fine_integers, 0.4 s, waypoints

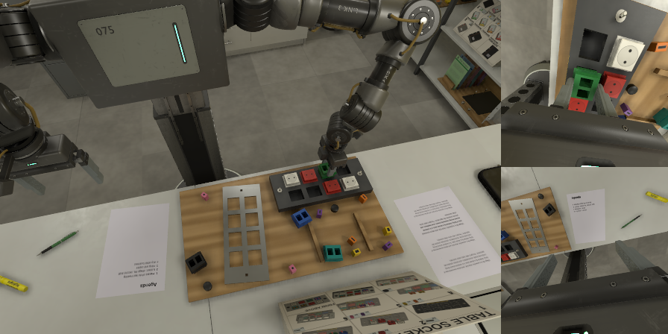R 367 -202 428, 0 0 -100, 0 -100 0, 110. L 254 468 79, 0 0 -100, 100 1 0, 39. Base. Camera 745 130 935, -54 7 -84, 20 98 -4
36708,-20173,42833,-31415,-5,12,11000,25426,46774,7889,22123,22249,41,3926,0,0,0

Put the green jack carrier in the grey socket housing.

36680,-20192,42839,-31412,-5,6,11000,25336,46763,5773,22116,22249,56,2940,3,2,3
